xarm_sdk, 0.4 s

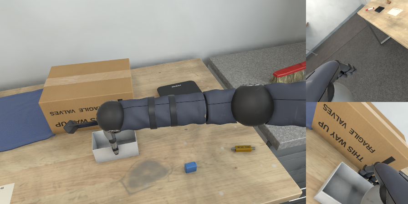R 626 -600 52, 0 0 -100, 0 -100 0, 73, tips 15 2 124, 21 91 125, 4 89 125, -12 89 122, -28 91 108. L 437 -65 281, 0 0 -100, -100 0 0, 96, tips 15 12 123, 21 -106 124, 4 -106 125, -13 -107 122, -28 -104 102. Camera 590 -92 619, -14 -75 -65, -97 23 -5
right.set_servo_cartesian([625.6, -599.6, 52.0, -179.9, -0.2, -0.3])
right.set_gripper_position(646)
right.move_thumb(15.1, 2.2, 124.1)
right.move_index(20.9, 91.1, 125.4)
right.move_middle(3.8, 89.4, 125.3)
right.move_ring(-12.4, 88.7, 121.6)
right.move_little(-27.7, 90.6, 108.3)
left.set_servo_cartesian([436.6, -64.9, 281.2, 180.0, 0.0, -90.0])
left.set_gripper_position(850)
left.move_thumb(15.0, 12.0, 123.1)
left.move_index(21.1, -105.6, 124.2)
left.move_middle(4.0, -106.2, 125.3)
left.move_ring(-12.6, -106.9, 121.5)
left.move_little(-28.2, -104.4, 102.2)

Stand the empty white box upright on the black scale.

right.set_servo_cartesian([625.3, -599.0, 72.6, -179.9, -0.2, -0.3])
right.set_gripper_position(484)
right.move_thumb(16.1, 19.2, 124.1)
right.move_index(20.9, 81.8, 126.2)
right.move_middle(3.7, 84.4, 125.3)
right.move_ring(-12.4, 86.7, 121.6)
right.move_little(-27.0, 87.0, 108.9)
left.set_servo_cartesian([436.4, -64.6, 281.3, 180.0, 0.0, -90.0])
